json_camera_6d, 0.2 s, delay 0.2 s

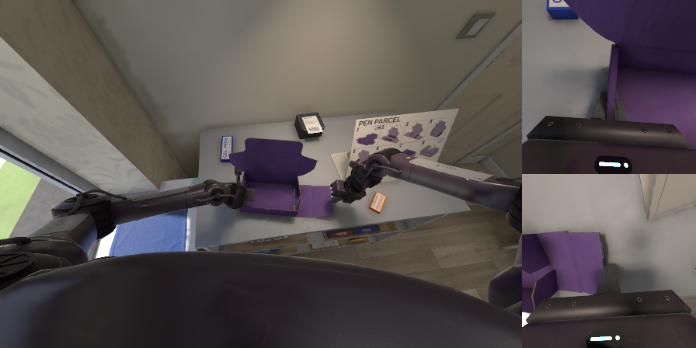R 304 107 777, -17 49 85, 98 17 10, 0. L -76 80 814, 4 4 100, 100 7 -4, 9. Base. Camera 1537, 0 -52 -86
{"right": {"position": [0.304, 0.107, 0.777], "rotation": [0.093, -0.853, 0.514, 0.980, 0.169, 0.102], "gripper": 0.000}, "left": {"position": [-0.076, 0.080, 0.814], "rotation": [0.075, -0.996, 0.037, 0.997, 0.074, -0.039], "gripper": 0.009}, "base": [0.000, 0.000, 0.000]}

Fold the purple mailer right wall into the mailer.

{"right": {"position": [0.271, 0.091, 0.756], "rotation": [0.096, -0.857, 0.506, 0.930, 0.259, 0.261], "gripper": 0.000}, "left": {"position": [-0.073, 0.082, 0.816], "rotation": [0.067, -0.998, 0.017, 0.997, 0.066, -0.039], "gripper": 0.000}, "base": [0.000, 0.000, 0.000]}
